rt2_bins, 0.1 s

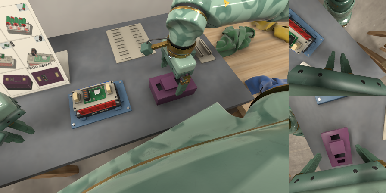R 315 -241 90, 0 -1 -100, 99 -17 0, 110. L 333 195 121, -1 0 -100, -36 93 0, 18. Base. Head -29 62. Camera 116 -31 472, 41 -23 -88, -48 -88 0

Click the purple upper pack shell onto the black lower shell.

0 129 129 121 130 127 128 0 128 128 128 128 128 128 214 128 128 128 128 128
